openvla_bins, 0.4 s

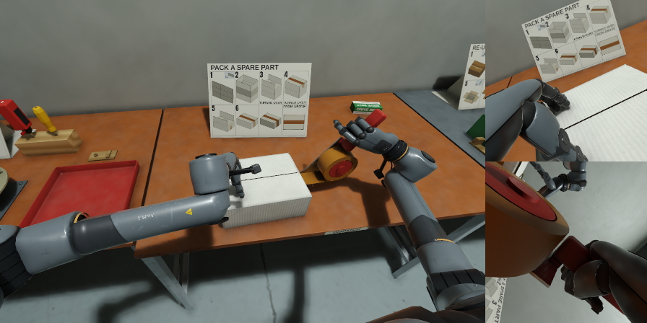R 305 -117 654, -45 -73 51, -78 4 -63, 0, tips 29 72 98, 26 79 125, 6 32 76, -12 25 76. L -14 52 650, 28 58 76, 18 75 -64, 81, tips 17 3 125, 28 -93 126, 6 -96 125, -18 -103 120. Base. Head -14 46. Camera 1444, 0 -70 -72

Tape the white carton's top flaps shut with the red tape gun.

127 116 117 129 129 126 0 128 128 128 128 128 128 128 128 128 128 128 128 128 128 128 128 128 128 226 128 134 127 128 125 127 128 127 128 128 128 128 128 128 128 128 128
